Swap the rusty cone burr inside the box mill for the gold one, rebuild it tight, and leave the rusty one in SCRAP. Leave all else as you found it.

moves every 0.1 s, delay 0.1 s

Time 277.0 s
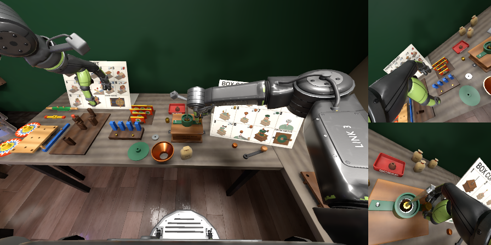C547 R518612360501600500533500594027t515525624i524567625m506568626r491540562l478540556e575542308 L429560337500600500498500400075t515498625i524408625m507408626r490460566l479461560e374535263 E500547

R500500498500444501500i500501500r500500502l500500502
R500499498499450501500t500506500i500495500m500494500r499500504l501499503e528497486
R501499498500458501500i500495500e516492490
R500498500501467501500m500494500
R500498500500482501500t500505500i499500500m500499500
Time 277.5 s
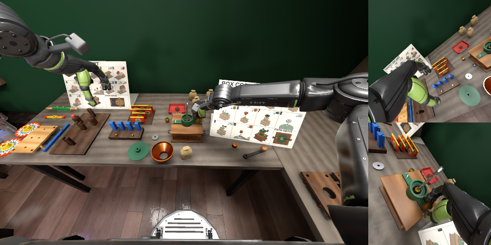C547 R518612360501600500446500584020t515529624i524565625m506564626r490540566l479539560e592540301 L429560337500600500498500400075t515498625i524408625m507408626r490460566l479461560e374535263 E500547

R500498499500494501500t500504499i499498500m500498499
Rt501510497i499495499m500495498r500501498l500501498
Rt501513496i499493498m500493497r500500497l501500497
Rt501511496i499495498l501500497
Rt501512496i499494498m500493497r500500497l501500497
R501499499500503500500r500500497
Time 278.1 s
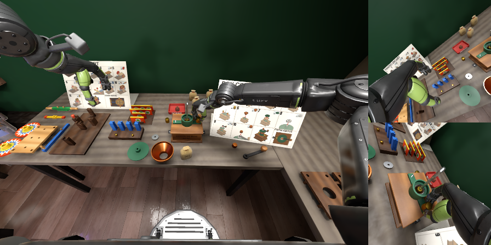C547 R518612360500600500438500578017t515531624i523562625m506563625r490540563l479539557e594541300 L429560337500600500498500400075t515498625i524408625m507408626r490460566l479461560e374535263 E500547

R501500499500508500500l500500498
R501500499500518500500r500500497l500500498e496503503
R501500499500531500500e494509505
R501500500500541500500t501512497r500501497l500501498
R501499500500550500500t501514496m499492497l500501498
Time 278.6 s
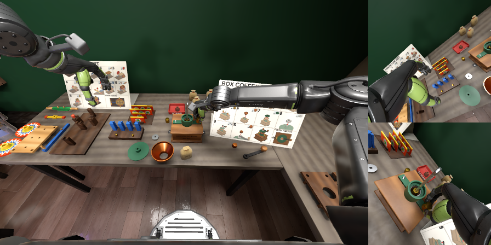C547 R518613360500600500469500595017t515531624i524562625m507563625r490540559l479539554e592542301 L429560337500600500498500400075t515498625i524408625m507408626r490460566l479461560e374535263 E500547

R501499500500556500500t501516495i499493498r500501498
R501499500501558500500t502517495m499491497l500501498
R501499499501557499500i499493498m500492497r500501499
R502499499500550499500l500501499
R502499499500537500500t501511497i499496499m500495498
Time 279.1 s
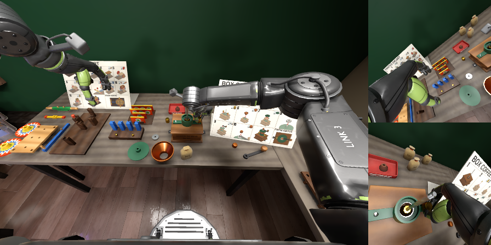C547 R518613360500600501565499576016t515531624i524562625m506562625r490541557l478541551e572544309 L429560338500600500498500400075t515498625i524408625m507408626r490460566l479461560e374535263 E500547

R502499499500516500500t500503500i500499500m500499500
R502499499500493500500t500498500i500502500m500502500r500499500l500499501
R502499499499471500500t500497500i500504500m500504500
R501499499499455500500t500496500i500505500m500505500
R501499499500446500500i500503500
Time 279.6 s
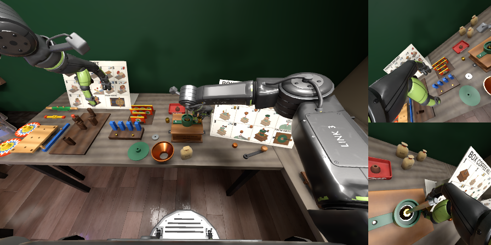C547 R518613360500600500560500580023t515527624i524565625m506565625r490541557l478540552e569544310 L429560337500600500498500400075t515498625i524408625m507408626r490460566l479461560e374535263 E500547

R500499499500443500500
R500499498500444500500i500501500m500501500r500500503l501500502
R500499498500446501500t500507500i500496500m500495500r500500509l501499508e532497485
R501499499500453501500t500506500
R501498500500461501500t500506500m500495500e511494493
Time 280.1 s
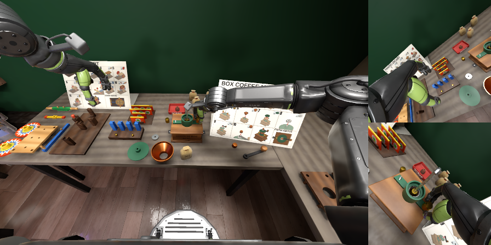C547 R518613360501600500464501593022t515528625i524565625m506565626r490540563l479539557e590542302 L429560337500600500498500400075t515498625i524408625m507408626r490460566l479461560e374535263 E500547

R500498500500478501500t500502499i499500500m500499499
R500498500501497501500t501508498i499496499m500497499r500500499l500500499
R500499499500516501500t501515495i499494498m500495497r500500497l501500497e499507502
R501498499500532500500t502518494i499492497m500493497e493512506
R500498499501543500500r500500497l501501497
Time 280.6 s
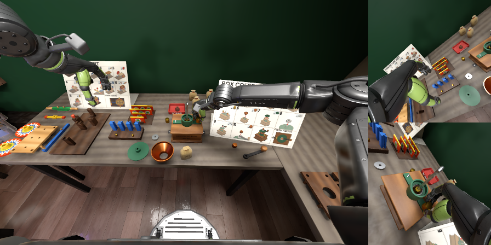C547 R518613360501600499455501589017t514531624i524564625m506562625r490540564l479539558e593542301 L429560337500600500498500400075t515498625i524408625m507408626r490460566l479461560e374535263 E500547

R500498500501552500500i498491498m500493498r500500497
R500497500501557500500l500500498
R501497501501559500500t503516495r500500497l500500498
R501498500501557500500
R501498500501549499500i499493498r500501497l500501498e455503510
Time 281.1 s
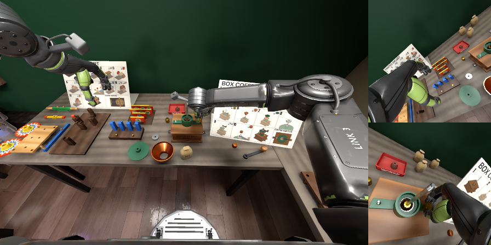C547 R518613360499600500550501586016t514531624i523563625m506561625r490540560l479540554e577545308 L429560337500600500498500400075t515498625i524408625m507408626r490460566l479461560e374535263 E500547

R501497500500535499500t502511497i500496498m500497498r500500499l500500499
R501497499500514500500t501502500i500499500m500499500r500500501l500500501
R502498500500492500500t500498500i500502500m500502500
R502498500500470500500t501496500i499504500m500503500
R501498499500454500500t501496500i500505500m500506500r500500501l500500501
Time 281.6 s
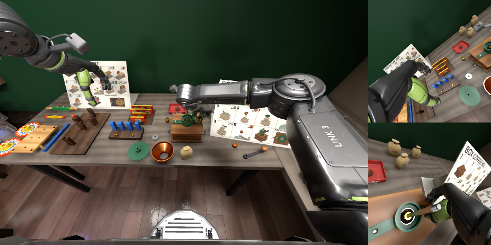C547 R518613360500600500572500570020t514528625i524564625m506563625r491540560l479540554e566545310 L429560337500600500498500400075t515498625i524408625m507408626r490460566l479461560e374535263 E500547

R501499499500446500500t501496500m500506500r500500502l500500502
R501499498500443500500m500504500e545494484
R501499498500444500500t500499500m500501500r500500502
R500499499500447500500t500506500i500495500m500495500r499500505l501499504e531496485
R501500499499454500500m500495500
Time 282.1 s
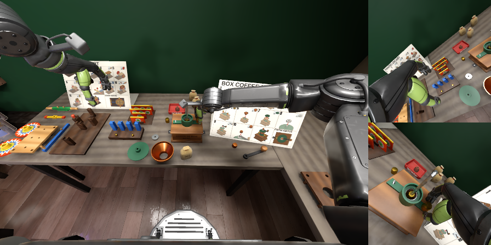C547 R518613360501600500480500598029t515524624i524569625m506569625r491540562l478540556e588542304 L429560337500600500498500400075t515498625i524408625m507408626r490460566l479461560e374535263 E500547

R501498499500463501500t500506500i500495500m500495500r500500503e510496494
R501499500500480502500t500502500i500495500m500495500
R501499500500499501500t501504498i499497499m500499499
R500499499500518500500t501511496i499495498m500497498r500500497l500500498e497507503
R501499499500532500500t502518494i499493497m500495497e493512506
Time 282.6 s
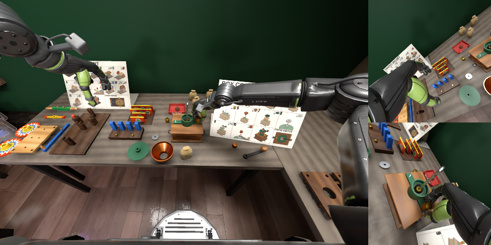C547 R518613360501600500445501584019t515529624i524563626m506563625r490540566l479539560e593540300 L429560337500600500498500400075t515498625i524408625m507408626r490460566l479461560e374535263 E500547

R501498499501542501500r500500497l501500497
R500498500501551500500t503515496i499492498m500494498r500500497l501500497
R500498500501556500500r500500497
R500498501501559500500r500500497l500500498
R501498500501557500500t503516495r500500497l500500498
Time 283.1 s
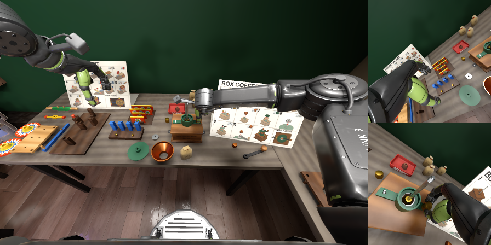C547 R518613360500600500530500595017t514531624i524562625m507562624r490540561l479539555e582543306 L429560338500600500498500400075t515498625i524408625m507408626r490460566l479461560e374535263 E500547

R501498500500549499500e455503510
R501498500500535499500t502510498i499496499m500497499
R501497500500514499500t501502500i500499500m500499500r500500501l500500501
R502498500500491500500t500498500i500502500m500502500
R502498500500469500500t501496500i500504500m500503500
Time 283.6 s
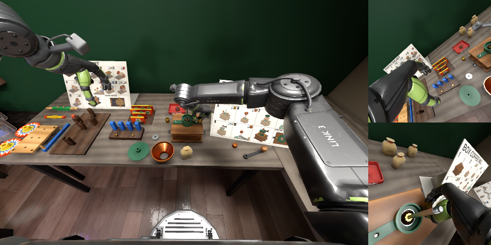C547 R518613360500600500579500562018t513530624i524563625m507563625r491540559l479539554e564545311 L429561337500600500498500400075t515498625i524408625m507408626r490460566l479461560e375535263 E500547

R501499499500454500500t501497500i500505500m500504500
R501499498499446500500m500503500
R501499498499443500500t500499500
R501499499500444500500t500499500i500501500m500502500r500500502l500500502e539497484
R501500498500447501500t501506500i499495500m500496501r499500506l500500505e530494485
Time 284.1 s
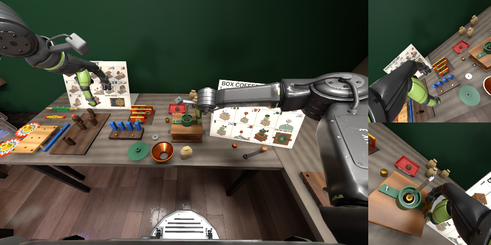C547 R518613360501600500500500600026t514526624i524568625m507567625r491540560l479539555e583542305 L429560337500600500498500400075t515498625i524408625m507408626r490460566l479461560e374535263 E500547

R500499498500454501500t501506500m500496501
R500498500500462501500i500494500m500496500e512497493
R501499500500477501500t501502499i500499499m500499499
R501498500501491501500t500508497i500497498m499496498r500500499l501500499
Rt500515495i499494498m499494498r500500497l501500497
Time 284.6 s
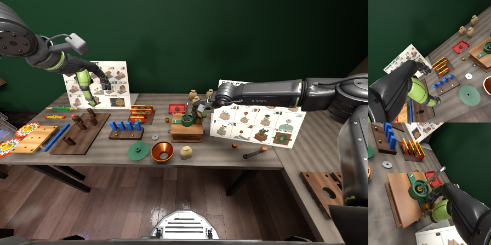C547 R518613360500600500438500579020t516529624i524564625m507564625r490540566l478539560e593540300 L429560337500600500498500400075t515498625i524408625m507408626r490460566l479461560e374535263 E500547

R501498500t500517495i499492498m499493498
Rr500500497l501500497
R501498500500501500500t500517495r500500497l501500498
R501498500500504500500l501500498
R500498499500508500500r500500497l500500498
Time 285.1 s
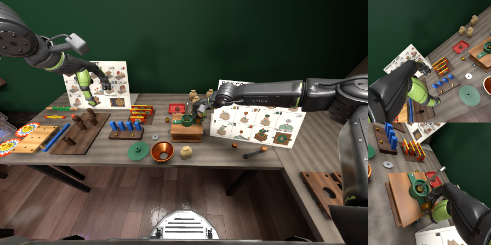C547 R518613360500600501438500579017t515531624i524563625m506562625r490540561l479539556e594540300 L429560337500600500498500400075t515498625i524408625m507408626r490460566l479461560e374535263 E500547

R500499499499519500500l500500498e496505503
R501499500500532500500e494515506
R501498500501542500500t502515495i498494498r500501498l500501498
R501498500501551500500t502516495i498493498m500494497
R501498500500557500500r500501498l500501498
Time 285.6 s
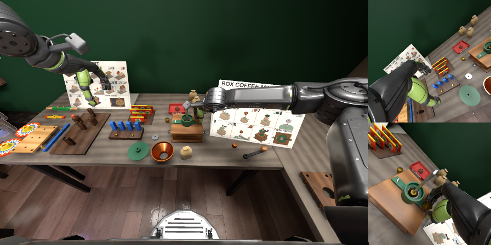C547 R518613360500600500488500599017t514531624i524562625m506562625r490540558l478540553e590544303 L429560338500600500498500400075t515498625i524408625m507408626r490460566l479461560e374535263 E500547

R502498500500559500500r500501499l500501499
R502498500500556499500l500501499
R502498500500549499500
R502498499500535499500t501510497i499496499m500496499e466502506
R503498499500514499500t500502500i500499500m500499500
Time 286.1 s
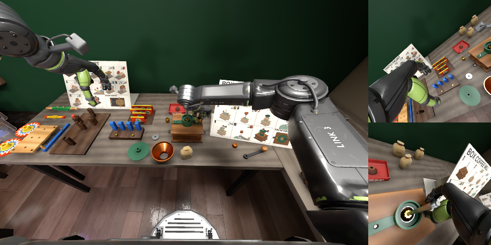C547 R518613360500600500576500565017t514530624i523562625m506563625r490541557l478541551e568546310 L429561337500600500498500400075t515498625i524408625m507408626r490460566l479461560e375535263 E500547

R503498499500491499500t500498500i500502500m500502500
R502498499500469500500t501497500i500504500m500504500
R502499499499454500500t500497500i500505500m500505500
R501499498499446500500t500498500
R500500498499443500500
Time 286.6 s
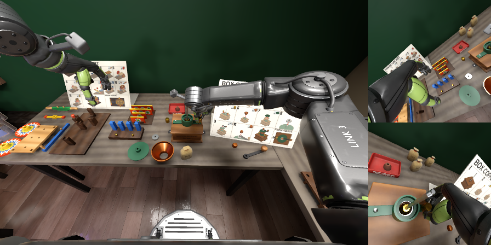C547 R518612361501600500542500591026t514526624i523566625m506567625r490541557l478541551e574543309 L429560337500600500498500400075t515498625i524408625m507408626r490460566l479461560e374535263 E500547

R500500498500443500500i500501500r500499504l500500502
R500500498500446501500t501506500i500496500m501496500r500499509l501498508e532497485
R501499498500454501500
R501498499500462501500i500496500m500496500e511495493
R500499499500479501500t501500500m500498500
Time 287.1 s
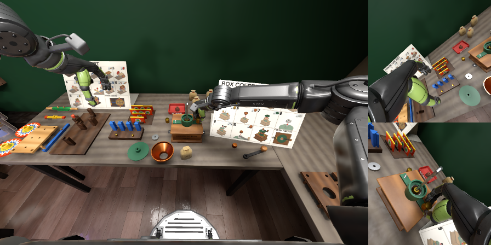C547 R518613360501600500450501587020t515529625i524565625m507565625r490540565l479539558e592542301 L429560337500600500498500400075t515498625i524408625m507408626r490460566l479461560e374535263 E500547

R500499500500499501500t500506498i500497499m500498499
R500499499500518501500t500513496i499495498m500496498r500500497l500500498e497506503
R501499499500533500500t501518494i499493498m500493497e493511506
R501499500501543500500r500500497l501500497
R501498500501552500500t502516495m499492497r500500497
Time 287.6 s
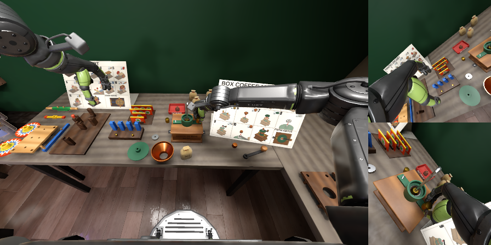C547 R518613360501600499471501596017t515531624i524563625m507564625r490540563l479539557e592543302 L429560337500600500498500400075t515498625i524408625m507408626r490460566l479461560e374535263 E500547

R501498500501557500500r500500497l501501498
R501498501501559500500r500500497l500500498
R501498500501556500500r500500497l500500498
R502498500500548500500e456504510
R502498500500533500500t502509498i499497499m500496499r500500499
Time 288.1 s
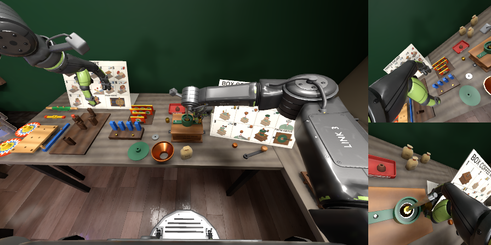C547 R518613360500600501567500574017t514531624i524562625m506563625r490540559l479540554e572545310 L429560338500600500498500400075t515498625i524408625m507408626r490460566l479461560e374535263 E500547

R502498499500512500500t500501500i500499500m500499500r500500501l500500501
R502498499499489500500t501498500i500502500m500502500
R502498500499467500500t501496500i500504500m500504500
R502499499500453500500i500504500
R501499498500445500500i500503500
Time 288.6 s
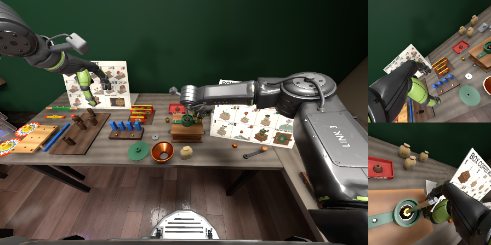C547 R518613360500600500557500582024t515526624i523565625m506566625r490540560l479540554e570544310 L429560337500600500498500400075t515498625i524408625m507408626r490460566l479461560e374535263 E500547

R500500498499443500500i500502500r500500501
R500500498499444500500t500499500m500501500r500500502l500500502e538497484
R500499499500447501500t500505500i500496500m501495500r500500506l500499505e530494485
R501498499500455501500i500496500m501495500
R501498499500464501500e511495493
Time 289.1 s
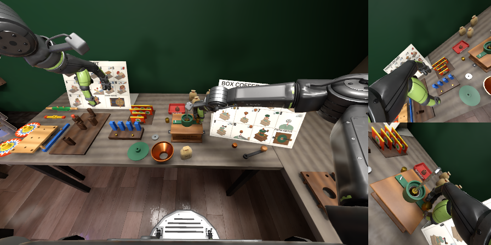C547 R518613360501600500461501592023t515528624i524565625m506565625r491540564l479539558e590541302 L429560337500600500498500400075t515498625i524408625m507408626r490460566l479461560e374535263 E500547

Rt500504500i500501500m500499500
R500499499500501501500t500505499i500498500m500497499r500501500
R500499499500519501500t501511497i499494499m499494498r500500497l501501498e498509503
R500499499501533500500t501516494i499492497m499491496e494514506
R501499500501543500500i499493498r500500497l501500497
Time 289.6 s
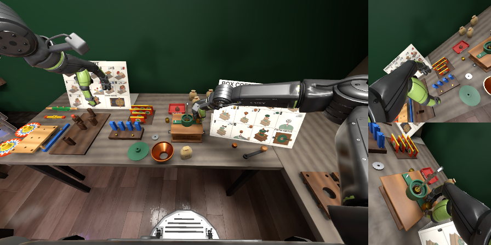C547 R518613360501600499457501590017t514531624i524564625m506563625r491540564l479539558e593541301 L429560337500600500498500400075t515498625i524408625m507408626r490460566l479461560e374535263 E500547

R500499500501551501500t503516495i499491498m500491497r500500497l500500498
R500498500501557500500l500500498
R501498500501559500500r499500497l500500498
R501498500500556500500t503517495m500493497r499500497l500501498
R501498500500549499500e455505510
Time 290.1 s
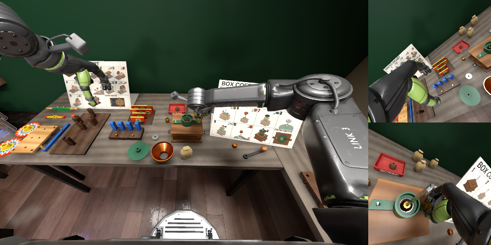C547 R518613360499600500552500586016t514531624i524562625m506561625r490540560l479540555e577544308 L429561338500600500498500400075t515498625i524408625m507408626r490460566l479461560e374535263 E500547

R501498500500534499500t502510498i499496499m500496499r500500499l500500499e466497505
R501498500500512500500t501501500i500499500m500499500r500500501l500499501
R501498500500489500500t501498500i500502500m500502500
R502498500500467500500t501496500i500504500m500504500
R501499499500453500500t501495500i500507500m500507500r500500502l501500502
